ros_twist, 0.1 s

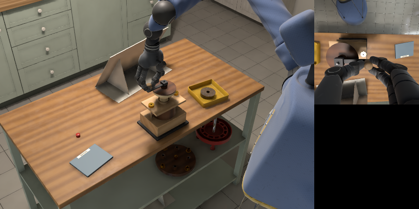R 678 -46 1125, 2 5 -100, 42 91 6, 10, tips 0 -16 175, 15 17 177, -15 15 177. Camera 24 1093 2122, 36 -67 -64, -87 -49 1

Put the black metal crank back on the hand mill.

twist: {linear: {x: 0.000, y: 0.000, z: 0.000}, angular: {x: 0.00, y: 0.00, z: 0.00}}
gripper: {position: 0.000}
thumb: {thumb_x: 0.000, thumb_y: -0.080, thumb_z: 0.036}
index: {index_x: 0.000, index_y: 0.065, index_z: 0.026}
middle: {middle_x: 0.000, middle_y: 0.064, middle_z: 0.021}
